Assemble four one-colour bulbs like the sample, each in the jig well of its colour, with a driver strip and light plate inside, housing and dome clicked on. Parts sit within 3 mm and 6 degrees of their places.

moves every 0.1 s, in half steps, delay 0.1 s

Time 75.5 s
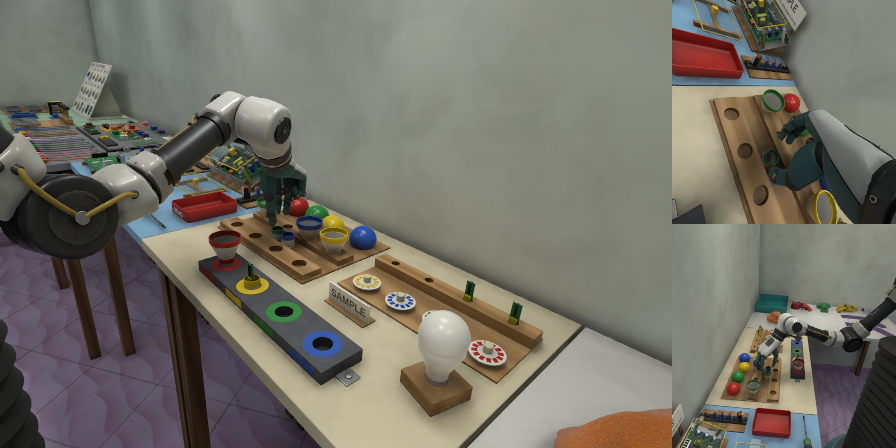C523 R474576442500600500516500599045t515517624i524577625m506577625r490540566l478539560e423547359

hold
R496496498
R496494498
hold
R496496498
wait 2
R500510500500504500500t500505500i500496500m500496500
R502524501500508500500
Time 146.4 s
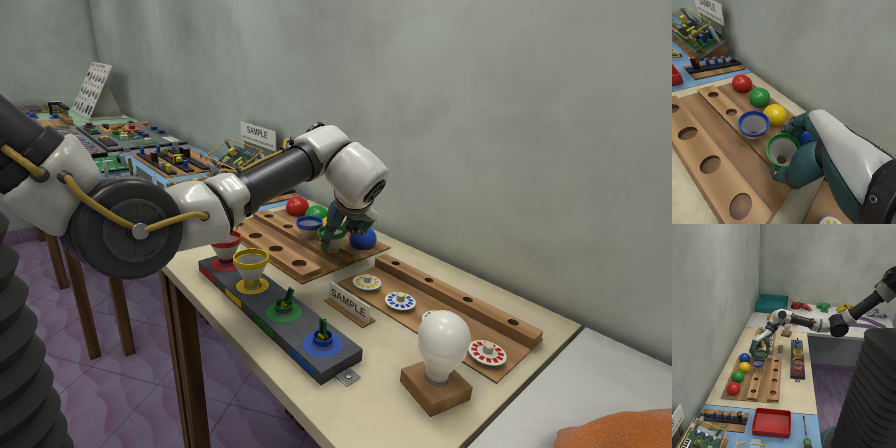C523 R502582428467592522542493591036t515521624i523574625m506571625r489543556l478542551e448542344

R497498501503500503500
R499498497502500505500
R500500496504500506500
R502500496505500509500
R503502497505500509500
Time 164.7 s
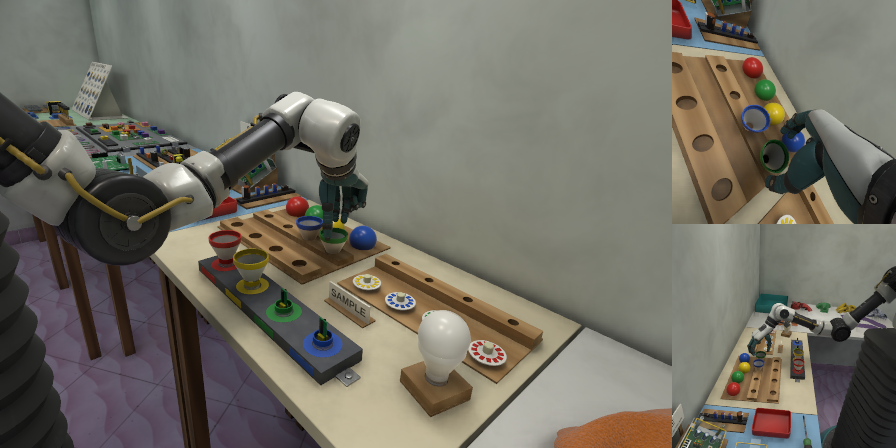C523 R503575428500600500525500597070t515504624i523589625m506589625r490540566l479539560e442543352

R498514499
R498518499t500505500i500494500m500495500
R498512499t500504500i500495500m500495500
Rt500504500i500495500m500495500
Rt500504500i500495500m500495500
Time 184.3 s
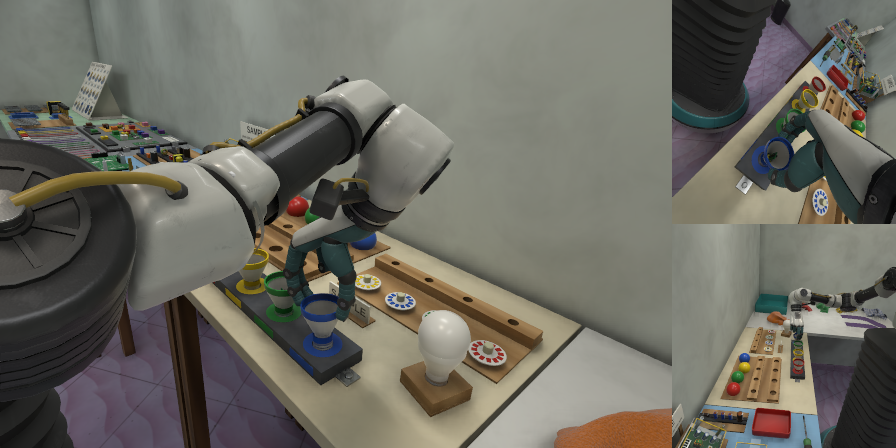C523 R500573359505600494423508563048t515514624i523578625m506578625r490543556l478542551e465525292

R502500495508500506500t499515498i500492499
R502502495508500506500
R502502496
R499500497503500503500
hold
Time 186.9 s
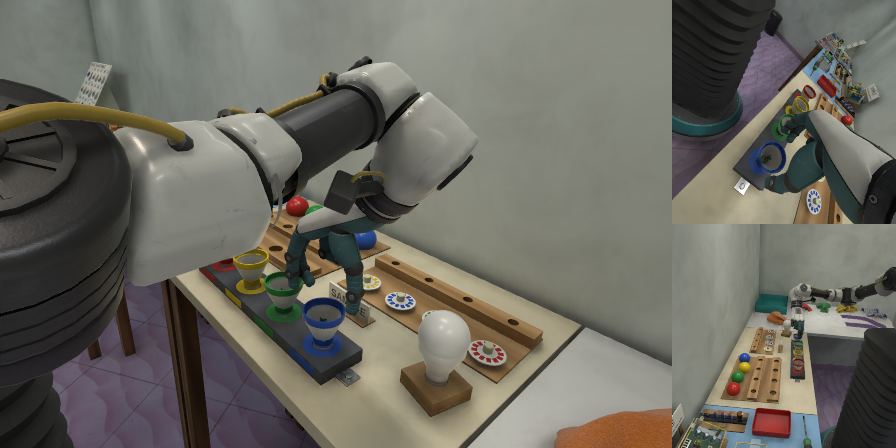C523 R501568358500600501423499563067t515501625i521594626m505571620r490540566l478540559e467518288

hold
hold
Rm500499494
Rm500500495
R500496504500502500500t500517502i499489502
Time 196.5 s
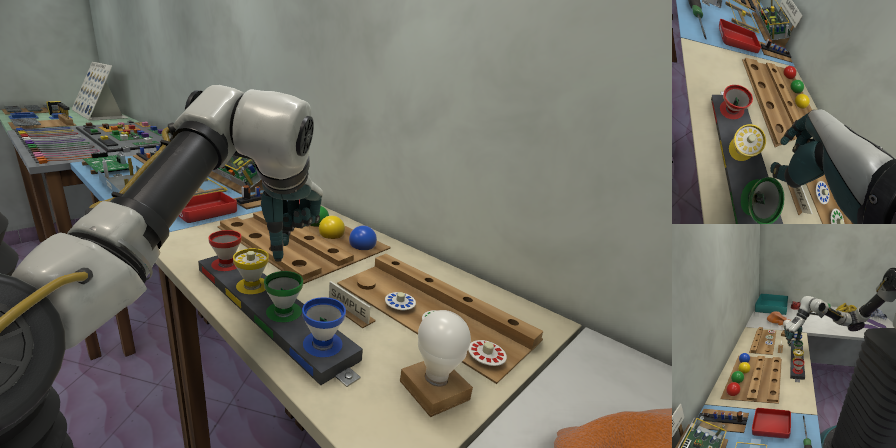C523 R486568389498600502512499599018t515523624i515570625m507544573r490540562l478539558e446545300

R593504482499540497500r500500502
R593504482499538497500r500500502
R593504482500538500500r500500502
R592504479498540499500
R592504479499540497500
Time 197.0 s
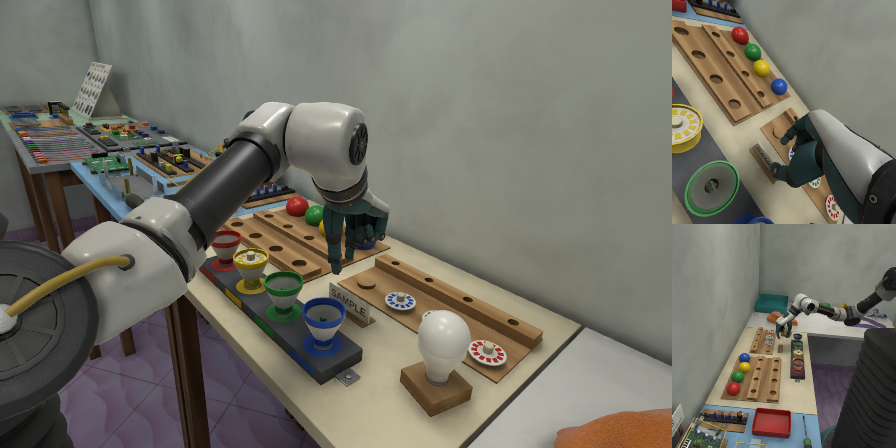C523 R507570384499600501541499591018t515523624i515570625m507544574r490540565l478539559e453540300

R591504481499538497500
R590506483499538497500
R587508481498538499500
R577508483498534499500
R565508487499528497500
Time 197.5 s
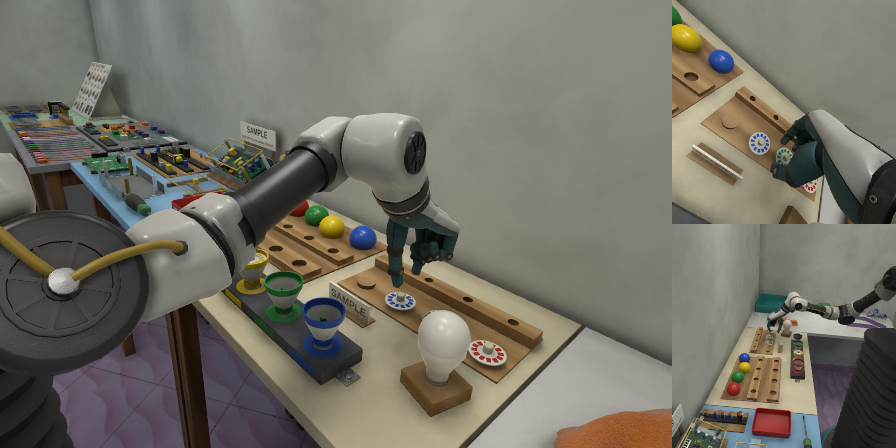C523 R533572378499600501571500571018t515523624i515570625m507544574r490540566l478539559e457538308

R543510492499520497500
R524512495499512497500
R507508499498506499500
R498504499
hold
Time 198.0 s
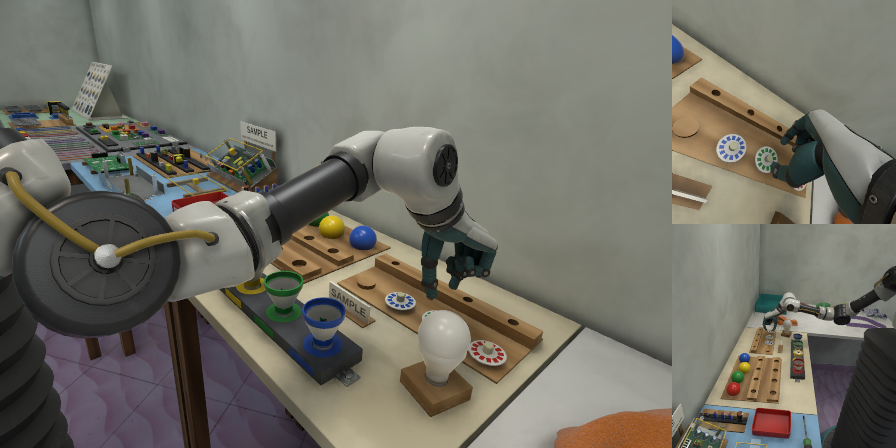C523 R543576376500600500581500559018t515523624i515570625m507544574r490540566l478539559e459538315

R498496499501500498500
hold
hold
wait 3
R496496498
hold
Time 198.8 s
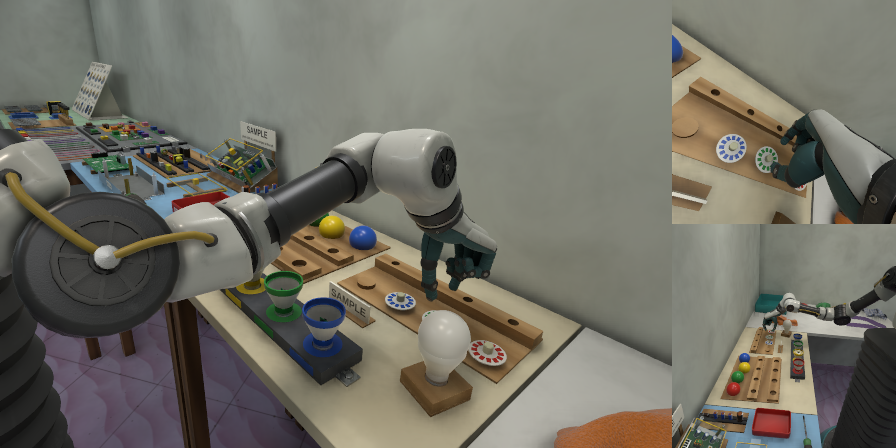C523 R543576376500600500581500558018t515523624i515570625m507544574r490540566l478539559e459538315

hold
hold
R498514499t500505500i499495500
R499532497
R499544497t500505500i500495500
R498540499t500504500i501494500
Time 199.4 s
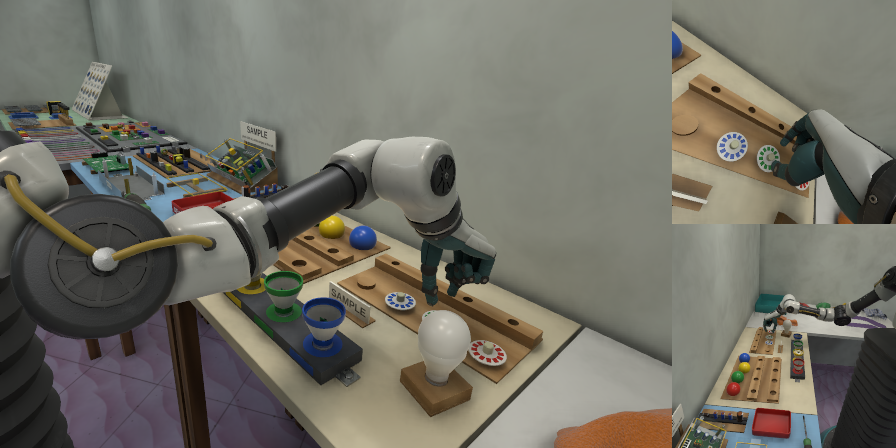C523 R544579376500600500581500558013t515527624i515567625m507544574r490540566l478539559e458539316

R497530501t500504500i501495500
R497516501t500504500i500494500
R498504499t500504500i500495500
Rt500504500i501495500
Rt500499500i501494500
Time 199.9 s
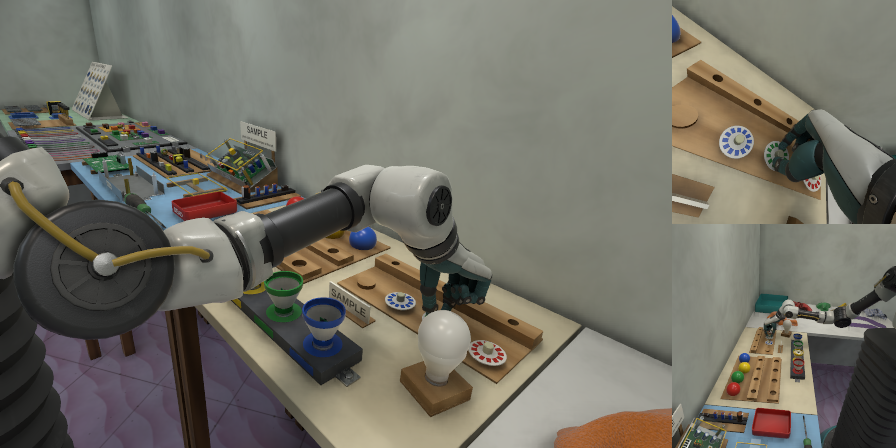C523 R544586376500600500581500558004t515532625i516559626m507544574r490540566l478539559e457540317

Rt500503499i500496499
R496490498t501508498i501493497m500500498r500500498l501500499
R490478498t501513496i502490496m500500497r500500497l501500497
R472466499t501513496m500500497r500500497
R448462499t501508497i501493497m500500497r500500497l501500497
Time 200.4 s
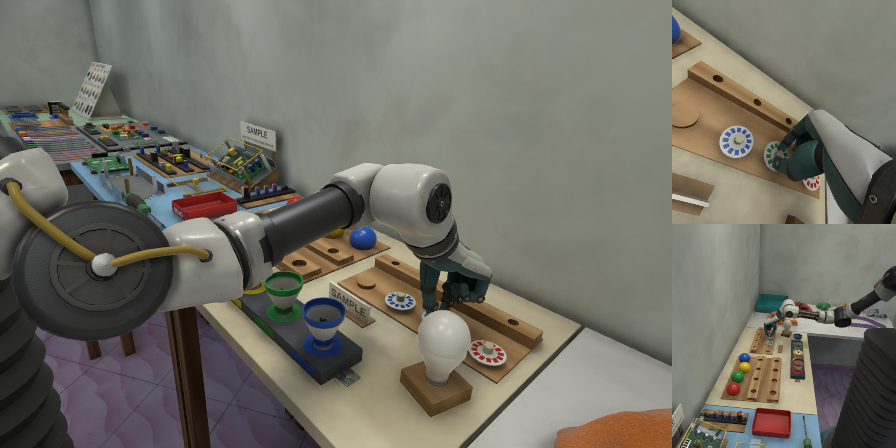C523 R544585376500600500581500558002t515533625i516557626m507544573r490540565l479539559e457540316

R422458499t500504499i500495498m500500497r500500497
R403458497t501505499i501494498m500500497r500500497l500500498
R391458496t501507498i501493498m500500497r500500497l500500498
R388458497t501509497i501492497m500500497l500501498
R385460498t501510497i501491497m500500497r500501498l500501498
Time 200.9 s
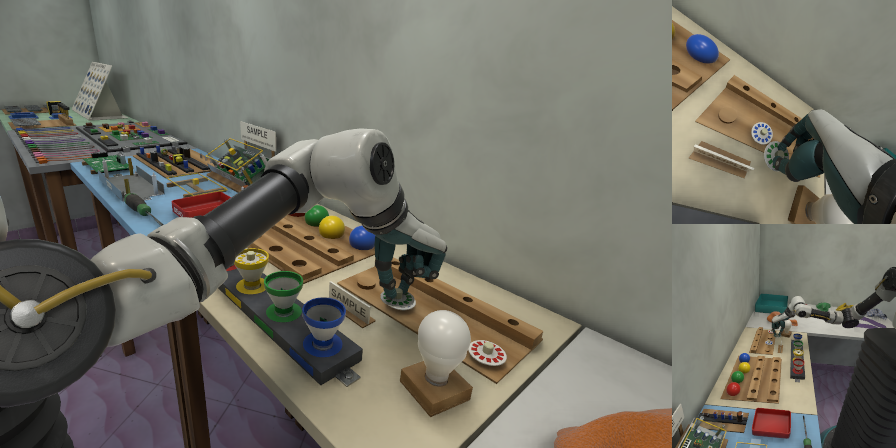C523 R524575375501600500581499558002t515534624i516557625m507544568r490540560l479540554e450543303

R383460499t501511497i502489496m500500497r500501498
R387464499m500500497l500501499
R392468498m500501498r499501499l500501499
R404482500r499501499l500501499
R423496501
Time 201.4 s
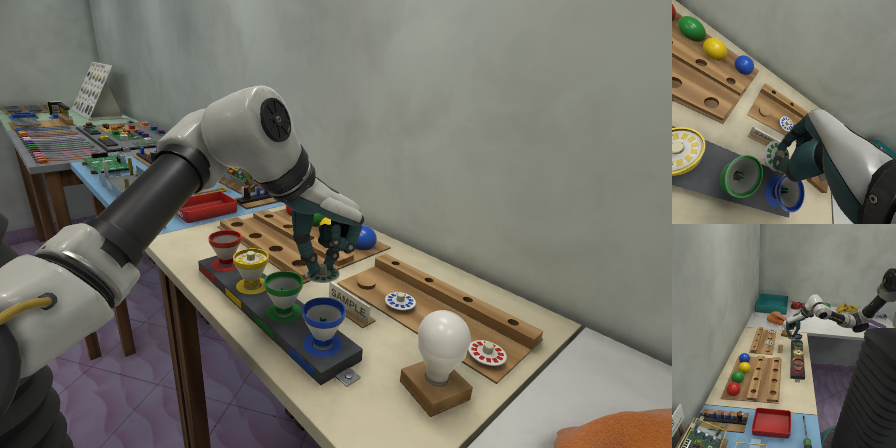C523 R497567375501600500581499558001t515534624i516557625m507544564r490541557l478541552e438548296

R451510503
R478520501t501507498i501492498r500502499
R493516501t501504499i500495499m500500501r500501500
R499508502m500499502r500500501l501499501
Rr500499502l501499502
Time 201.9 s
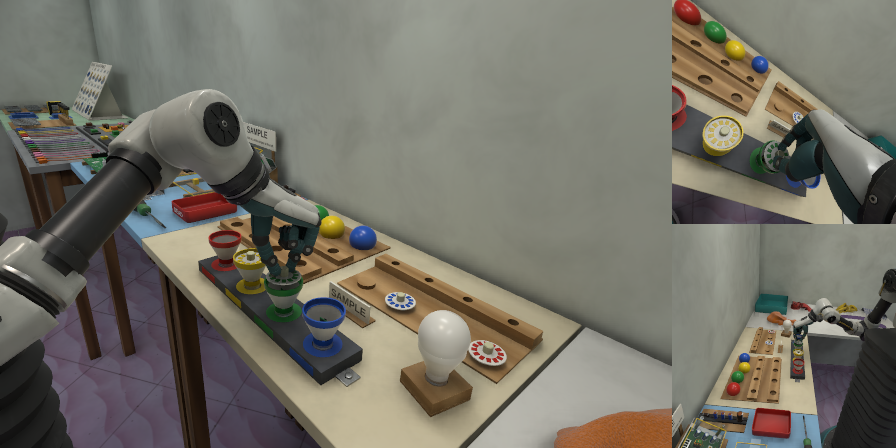C523 R486569374500600500581500558002t515534624i516557626m507545563r490543556l478542551e426554300

Rm500500502
R497498503
hold
hold
hold
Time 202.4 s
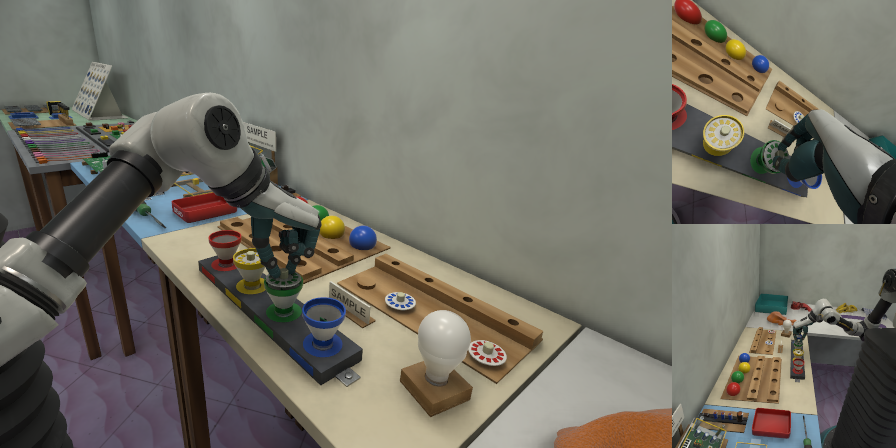C523 R486570375500600500581500558002t515534624i516557626m507545566r490542558l479541553e425554300

hold
hold
R499498502
hold
hold
R499498502
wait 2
R497500501504500500500
R497502501510500498500
R498504499
R497504501504500500500
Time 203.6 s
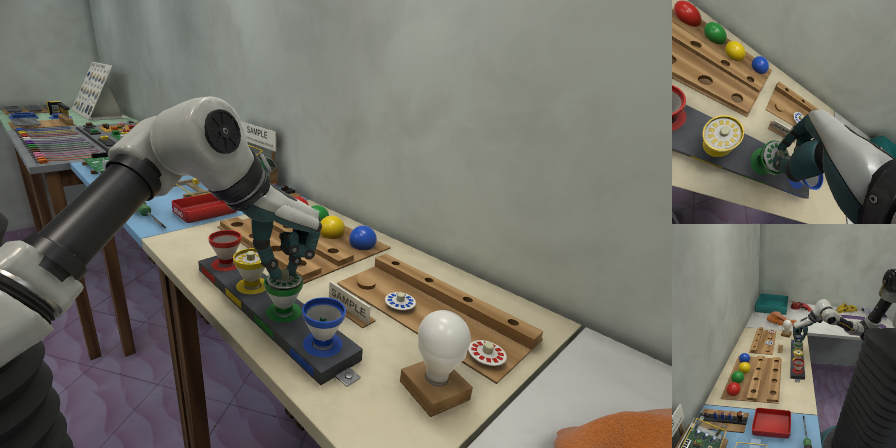C523 R486570375501600503581498558002t515534624i516557626m507545566r490542558l479541553e426553297

R497506501
R497506503
R499504502
R499504502
hold
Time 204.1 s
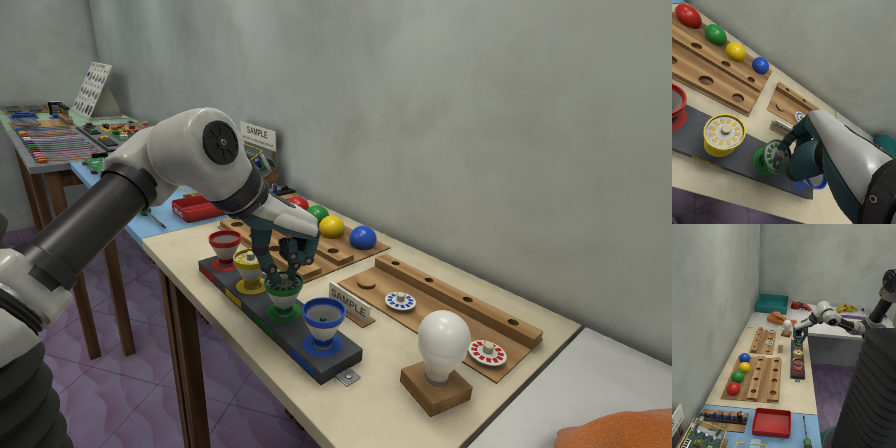C523 R486572375501600505581497558002t515534624i516557626m507545566r490542558l479541553e425553295

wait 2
Rt500502499i500497499
R499496502t500499500i500499500
R499492502t500498500i500502500
R499488502t500496500i499504500
R501480503500502500500t500490500i499513499m500500502r500500502l500500502
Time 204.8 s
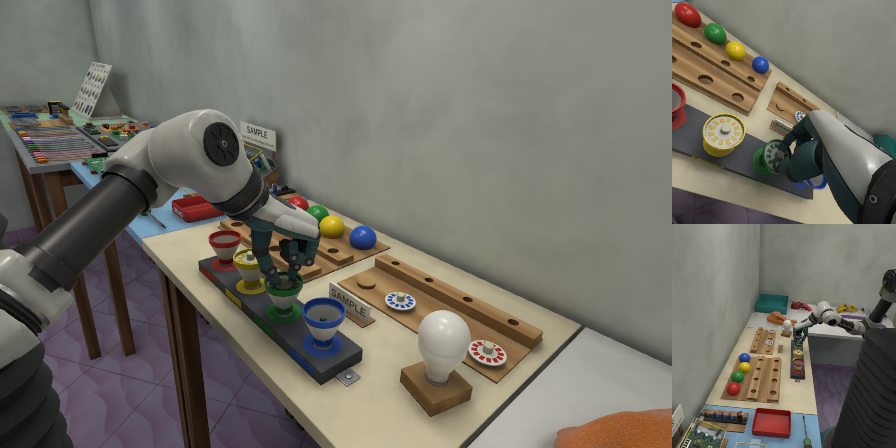C523 R486572375501600505581497558004t515532624i516558626m507545566r490542558l479541553e425553295

R508474506500506500500m500498504r500500503l500499504
R531476514498514499500t500495500m500499504r500500504
R557484520498522499500i500502500m499500505l501498503
R578494527497530501500m499500502r500500502l501499503
R593500532496536500500m500500502r500500502l500500502
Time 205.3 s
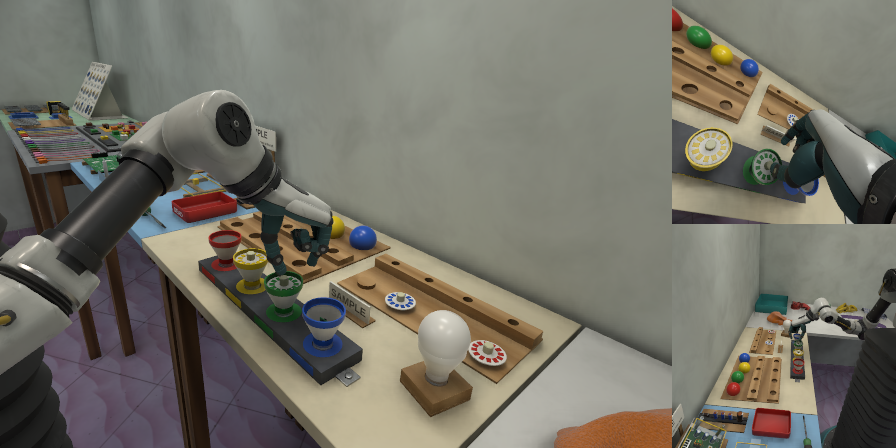C523 R492568376501600505586497551019t515523624i515571625m507543571r490542563l479539557e430553301

R600502535496538500500m500500502
R600504535496538500500r500499501l500500501
R599506534497538501500r500499501
R593510532498538499500
R578516525498532499500r500499501
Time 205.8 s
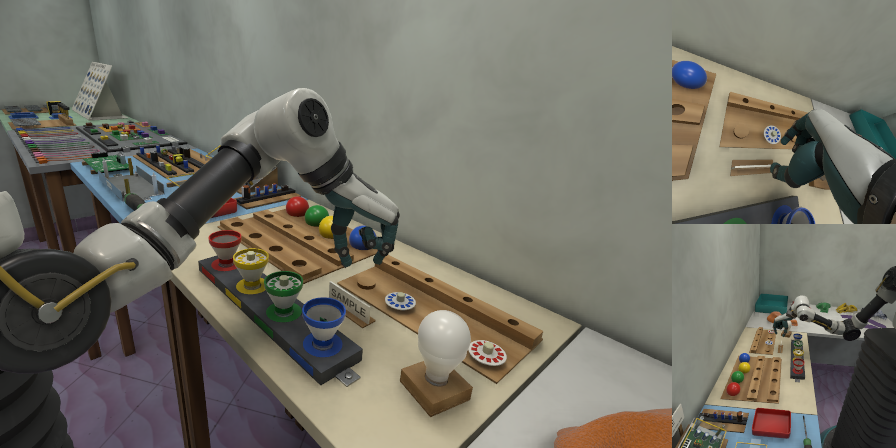C523 R517569384500600501598500522019t515523624i515571625m506543574r490541565l478539560e441551324

R561520520498526499500
R538522512498518499500
R516522507498512499500
R502514501
R498504499501502498500
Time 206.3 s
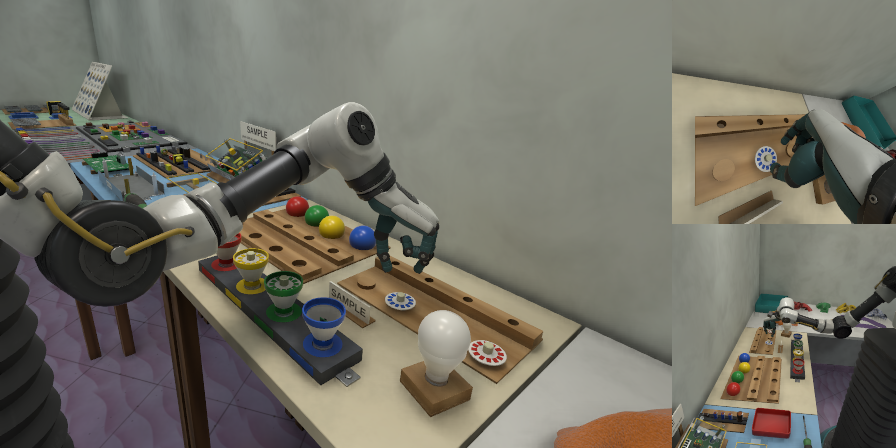C523 R531575389499600500600501502019t515523624i515571625m506543574r490540566l478539560e446546338

R498498499
R498498499
hold
hold
hold
hold
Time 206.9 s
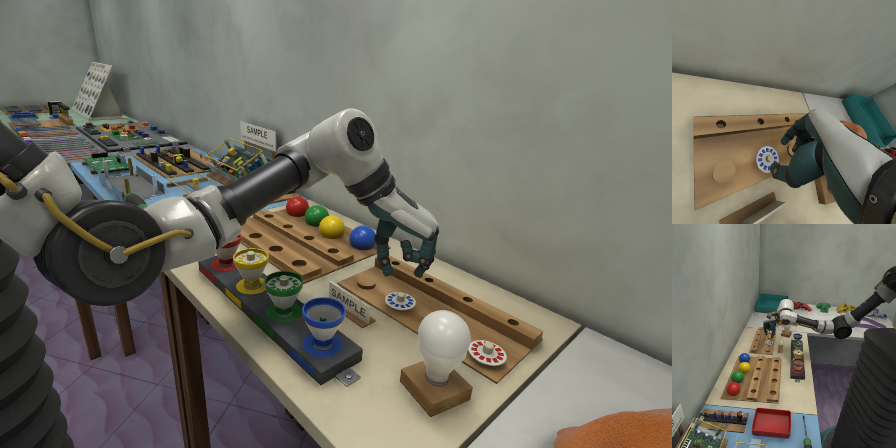C523 R531576389500600500600500501019t515523624i515571625m506543574r490540566l479539560e446546338

R496496498
R496494498
hold
R496496498
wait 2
R500514496t500505500i500495500
R502532495
R501544494t500505500i500495500
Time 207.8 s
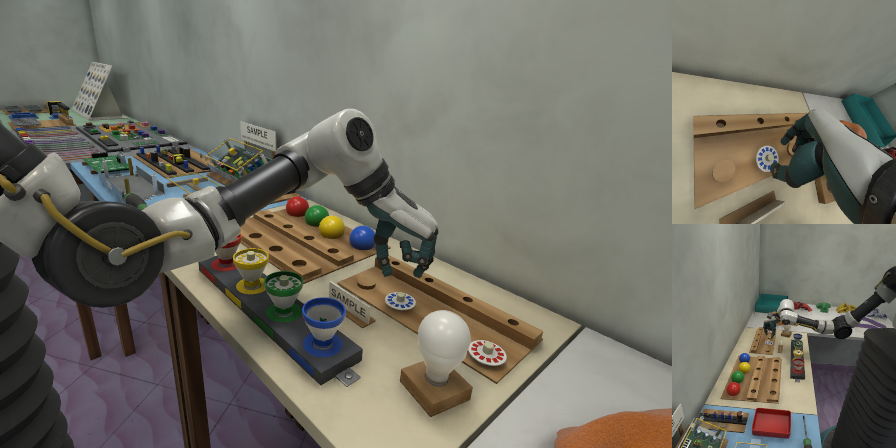C523 R531577388500600500600500501017t515524624i515570625m506543574r490540566l479539560e445546337

R499538497t500504500i500495500
R497528501t500504500i500495500
R497518501t500504500i501495500
Rt500504500i501495500
Rt500504500i501495500
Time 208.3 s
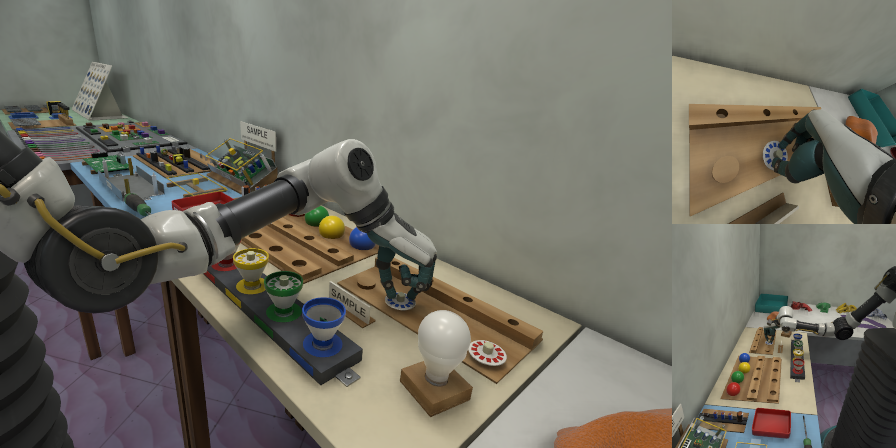C523 R531586388500600500600500501006t515531624i516561626m506543574r490540566l479539560e444547337

Rt500499500i500495500
Ri500494500
Rt500505499i500497499
Rt501511497i501494497m500500498r500501498l500500498
R496490498t501515496i502491496m500500497r500500497l501500497
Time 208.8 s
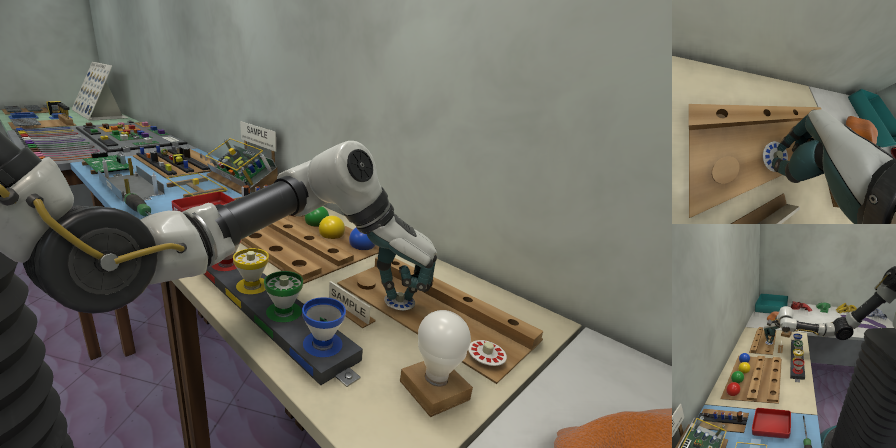C523 R531586388500600500600500501004t515531625i516556626m506543574r490540566l479539560e444547337

R493476497i502490496m500500497r500500497
R486460487i502489496m500500497r500500497l501501497
R472450475m500500497r500500497
R452446455m500500497r500500497l501501498
R437444440m500500497r500500497l500500498
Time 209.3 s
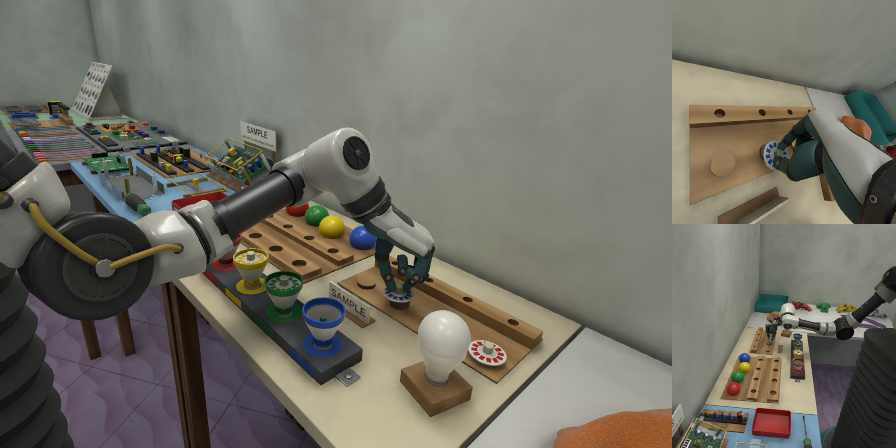C523 R529580385500600500600500501001t515534624i516557625m506544569r490540561l479540555e444548333

R426448429
R424452423m500500497r500501497l500500498
R423458423
R425464428m500500497l500501498
R431478437
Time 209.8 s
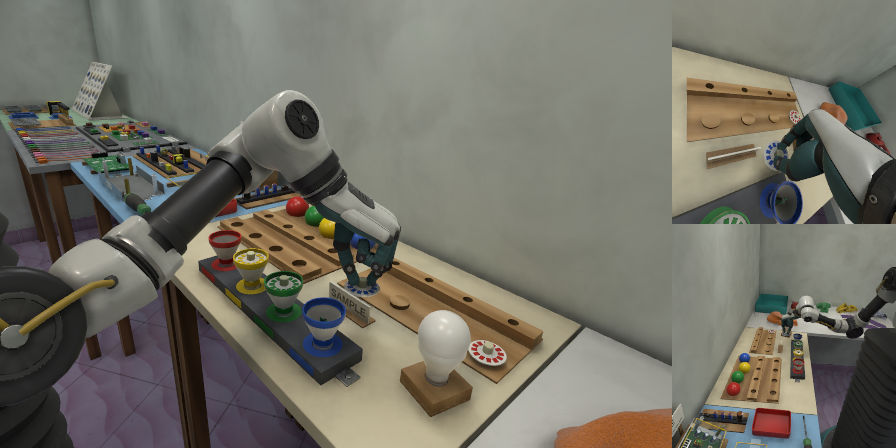C523 R512569368501600500600499501001t514534624i517557625m506544565r490541557l479540552e439551310

R444492449t503511497m500501498r499501499l500501499
R466510468
R486518487
R496516498r500502499l500501500
R498508504
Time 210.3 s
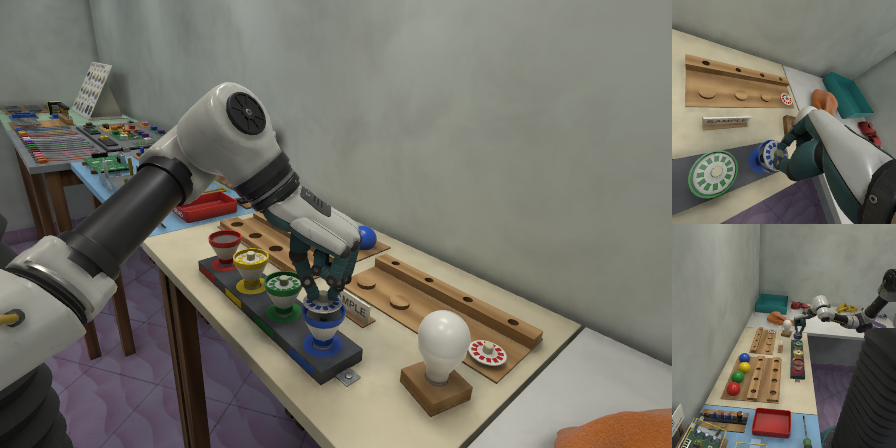C523 R501568357500600500600500501002t515534624i517557625m506545563r490542556l478541551e436548292

hold
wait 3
R499498502
hold
R500498504
R498498504
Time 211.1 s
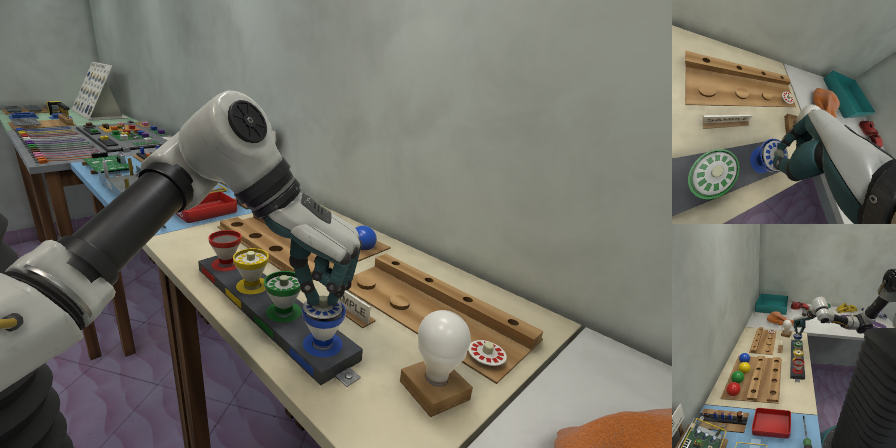C523 R501570358500600500600500501002t515534624i517557625m506545563r490543556l478542551e435548293

hold
hold
R499500502501500498500
R502504501503500497500
R500506500
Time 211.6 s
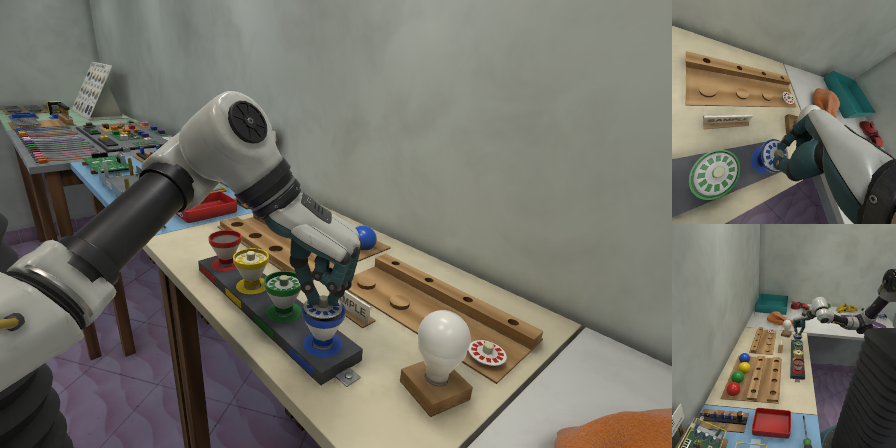C523 R501570358500600500600500501002t515534624i517557625m506545563r490543556l478542551e435549293

R499506502
R498504504
R498504504
R499504502t503512496
R497504501
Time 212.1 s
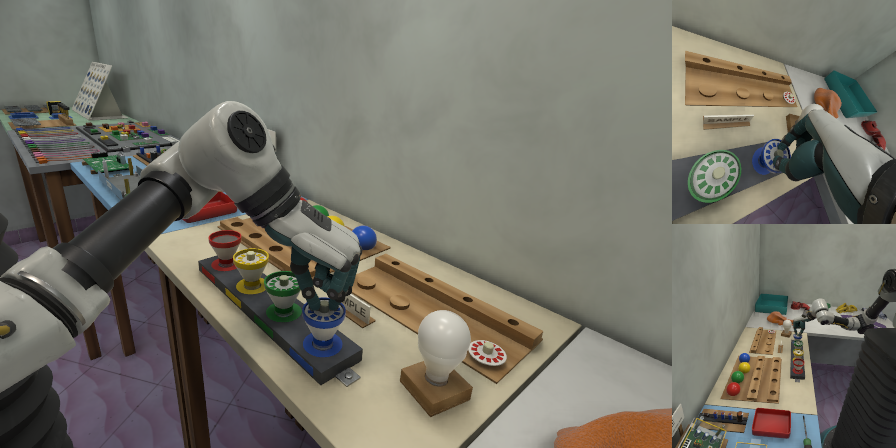C523 R501572358501600502600499501002t515534624i517557625m506545563r490543556l478542551e434549292

R497502501
hold
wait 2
R499498502t503509497i501492497
R499496502t501503499i500497499
R499492502t500499500i500501500
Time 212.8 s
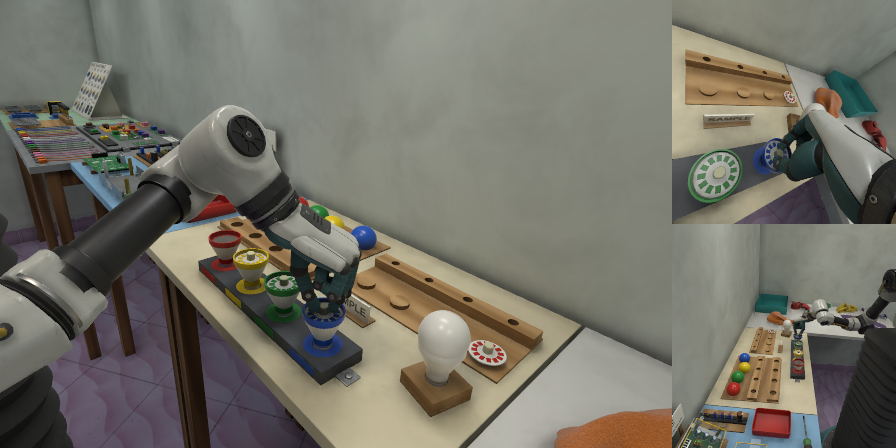C523 R501572358501600502600499501001t515534624i517557625m506545563r490543556l478542551e433549292

R499488502t500497500i500503500
R502480501t500495500i500505500
R508474501500498500500t500488500i499513500m500499505r500498504l501498503
R530476502500494500500t500492500i499510500m500499504l500499503
R555484504500490500500m500499507r500498507l500499504
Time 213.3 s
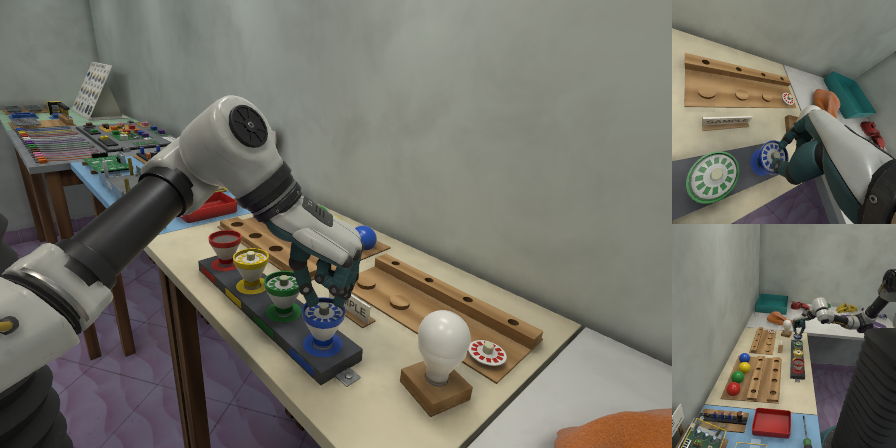C523 R502570358501600502600499501012t515527624i516564626m506544564r490543557l478541552e436547291

R578492506500486500500m500500506r500499504
R592496505500484500500m500500506r500500504
R602498505498482499500m500500502r500500502l501498503
R605500504498482499500m500500502r500500502
R604502506500480500500r500500502l501499503
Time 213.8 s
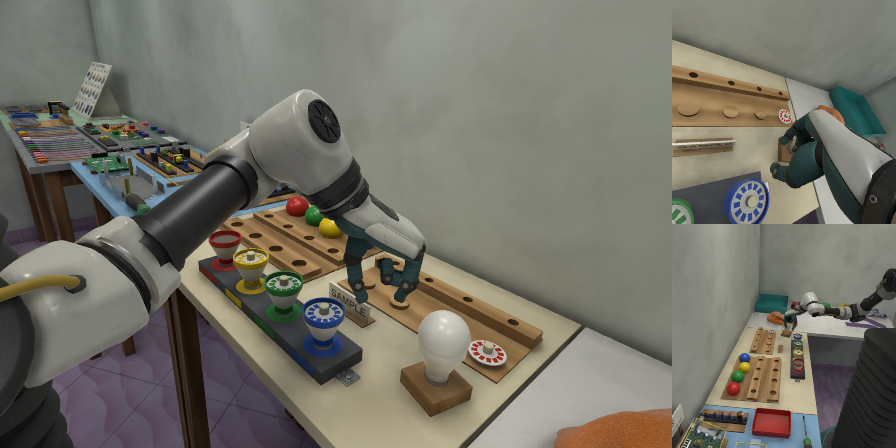C523 R521568358500600501599500513019t515523624i516571625m506543573r490541564l478540556e451537289

R604504506500480500500
R601506505501482498500r500500501
R594510504499484497500
R575516504499486497500
R557520505498488499500
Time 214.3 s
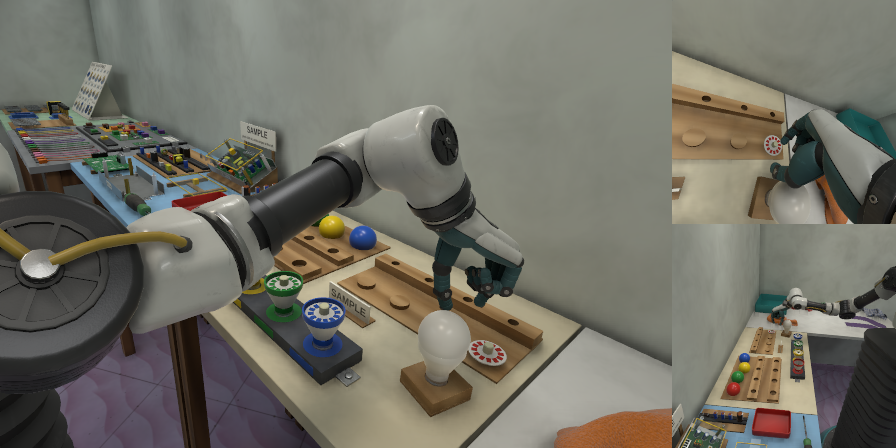C523 R547570359499600500596500528019t515523624i516571625m506543574r490541566l479539559e461533301

R533522504500490500500
R514520502501494498500
R503514499
hold
hold
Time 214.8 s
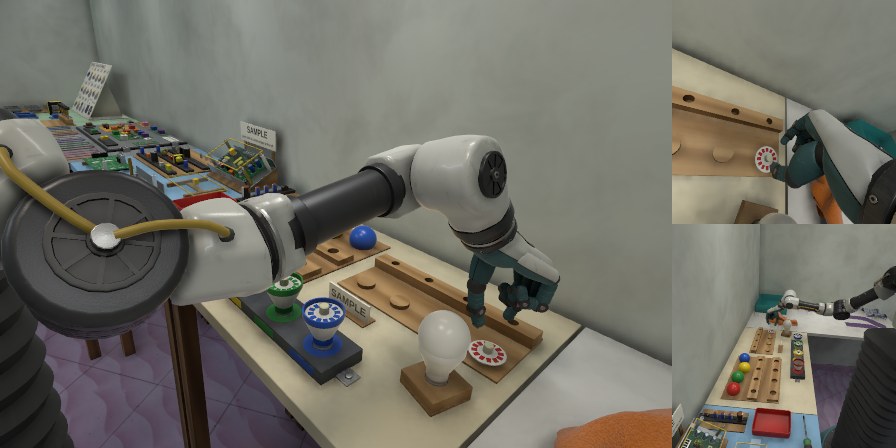C523 R556575359500600500594500535019t515523624i516571625m506543574r490541566l479539559e463533310

R496498500
hold
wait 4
R496496498
hold
R496494498
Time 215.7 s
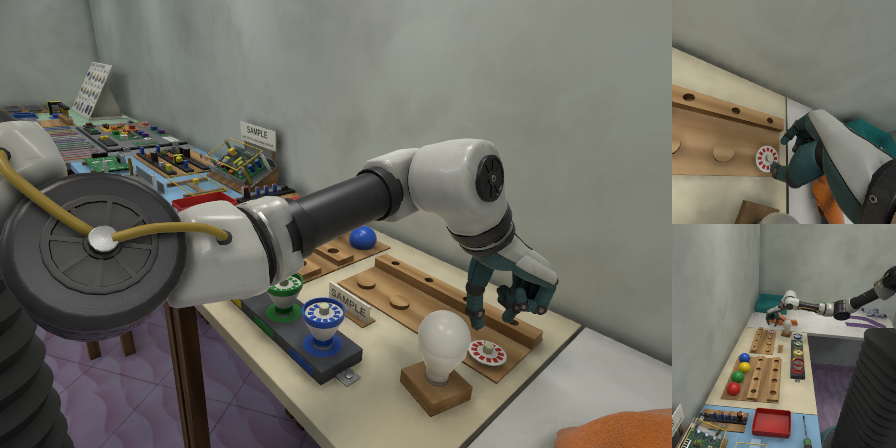C523 R556576359500600500594500535019t515523624i516571625m506543574r490541566l479539559e463533310

hold
hold
hold
R501514498t500504500i500495500
R503532499
R500542500t500504500i500495500
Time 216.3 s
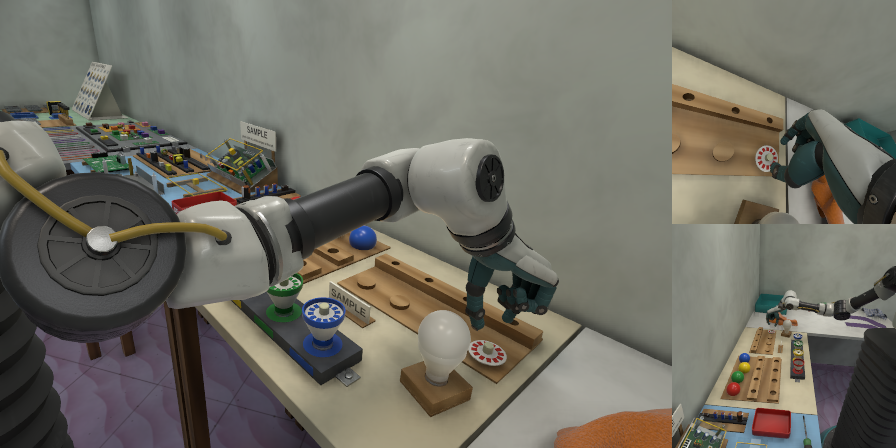C523 R556577359500600500594500535018t515524624i516570626m506543574r490541566l479539559e463533310

R498540499t500504500i500495500
R498528499i500495500
R497518501t500503500i500494500
Rt499503500i500494500
Rt500504500i501494500
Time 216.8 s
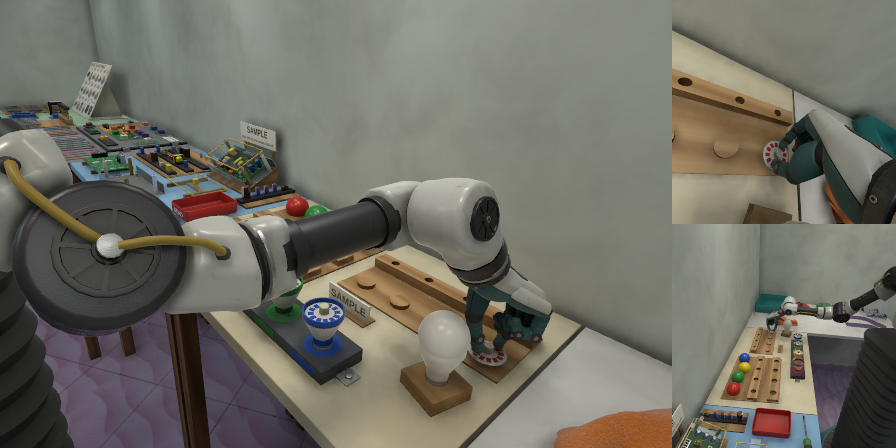C523 R556586359500600500594500535008t515530624i516561626m506543574r490541566l479539559e462535313

R496500498t500504500i501494500
Rt500499500i500497500
Rt500504499i500495498r500500499
R496498498t501509497i502491496m500500497r500500497l500501498
R494488499499498502500t501513496i502490495l501500497
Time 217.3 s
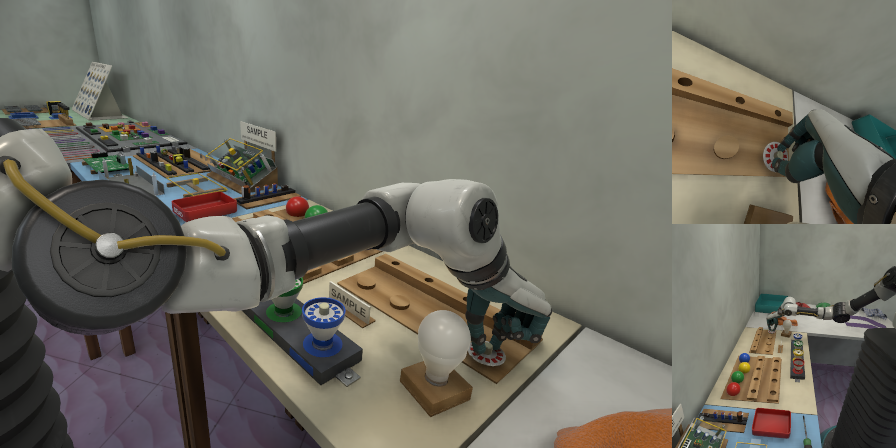C523 R557586359500600500594500535004t515531624i516556626m506543574r490541566l479539559e462535313

R489476504500496500500i502490496m500500497r500500497l501500497
R473468512500488500500m500500497r500500497l501500498
R449468521500478500500t501511497i501489496m500500497r500500497l500500498
R427472533500470500500m500500497r500500497l500500498
R412474542500464500500
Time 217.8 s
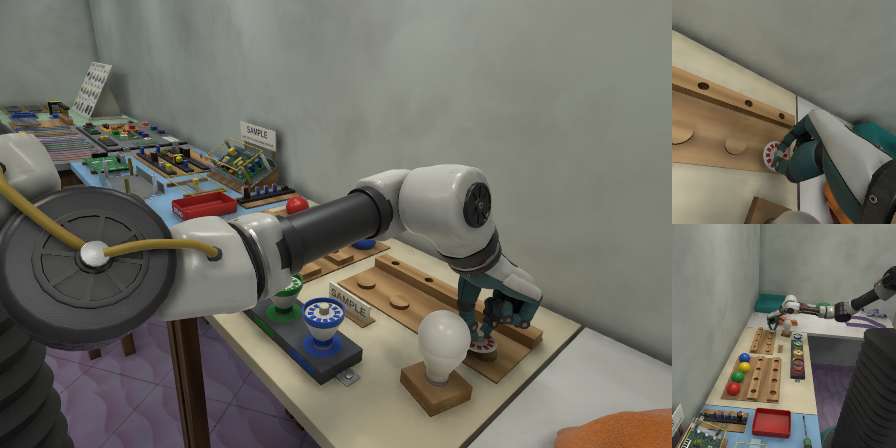C523 R553582361500600500592500540002t515533624i517556625m506544569r490541562l479539556e461536308

R403476547500460500500m500500497r500501497l500501498
R402476549500458500500
R400478550501458503500
R400478550501458503500m500501497r500501498l500501499
R400478550499458502500
